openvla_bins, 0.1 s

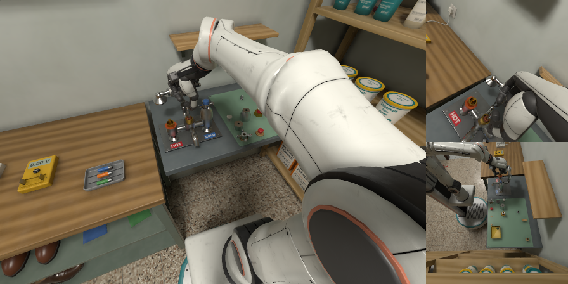R -107 -141 641, -5 61 79, -65 -62 44, 9, tips 24 44 155, 25 88 156, 9 62 105, -14 57 94, -30 56 84. Base. Head -17 49. Camera 1416, 0 -66 -75

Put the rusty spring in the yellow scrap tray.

130 130 130 128 117 117 17 128 128 128 128 128 128 128 128 128 128 128 128 128 128 128 128 128 128 128 128
